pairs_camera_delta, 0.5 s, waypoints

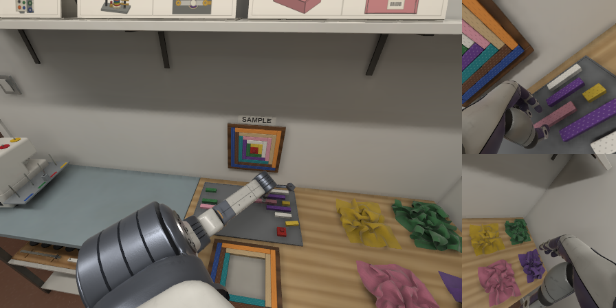R 448 46 308, 0 81 58, 86 -30 42, 96, tips 15 -12 123, 21 106 124, 4 106 125, -13 107 122, -28 104 102. L 152 198 920, 1 79 61, -14 61 -78, 12, tips 15 -28 124, 15 -67 125, 6 -43 74, -10 -40 66, -21 -39 60. Base. Camera 739, 0 -81 -58

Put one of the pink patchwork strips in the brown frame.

R: position x=+0 y=+0 z=+0 | L: position x=+0 y=+16 z=+11 rotation rx=+0.6 ry=-0.3 rz=+0.4 grip=+1 thumb thumb_x=+0 thumb_y=+0 thumb_z=+0 index index_x=+0 index_y=+1 index_z=+0 middle middle_x=+0 middle_y=+0 middle_z=+0 ring ring_x=+0 ring_y=+0 ring_z=+0 little little_x=+0 little_y=+0 little_z=-1
